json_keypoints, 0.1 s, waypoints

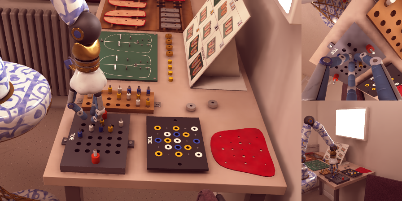R 369 -74 70, 0 0 -100, 97 23 0, 15, tips 0 -16 146, 14 8 147, -14 8 147. Base. Camera 513 -882 702, 1 81 -58, 100 1 4
{"arm": {"points": [369.0, -74.8, 190.0, 351.8, -78.5, 70.0, 386.3, -70.5, 70.1], "thumb": [0.0, -15.5, 146.1], "index": [14.0, 7.6, 146.8], "middle": [-13.6, 7.7, 146.6]}, "base": [0.0, 0.0, 0.000]}

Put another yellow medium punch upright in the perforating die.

{"arm": {"points": [359.4, -9.7, 200.5, 342.2, -13.3, 80.5, 376.5, -5.4, 80.5], "thumb": [0.0, -15.7, 146.1], "index": [14.2, 7.6, 146.8], "middle": [-13.3, 7.6, 146.5]}, "base": [0.8, 0.6, 0.000]}
